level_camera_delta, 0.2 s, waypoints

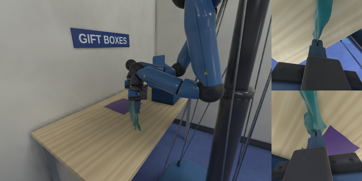R -39 319 824, -2 100 -4, -99 -3 -15, 2. L -4 319 623, -3 100 3, 99 3 15, 2. Base. Camera 471, -1 31 95, 100 4 0

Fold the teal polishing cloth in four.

R491494498500495501498 L498495498499494501498 B500500500
